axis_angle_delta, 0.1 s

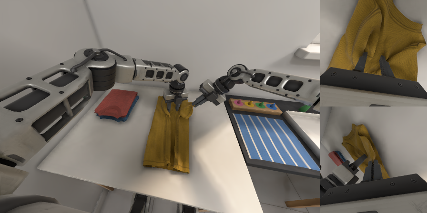R 533 -95 73, 2 57 -82, -21 -80 -56, 3. L 529 13 23, 0 4 -100, 42 -91 -4, 36. Base. Camera 120 14 439, 70 12 -70, 17 -99 0

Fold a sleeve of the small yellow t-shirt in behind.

right position: 0.0 0.0 0.0; gripper: 0.6
left position: 0.1 -0.2 0.9; rotation: -0.42 0.04 -0.90 2.2
base: 0.0 0.0 0.0
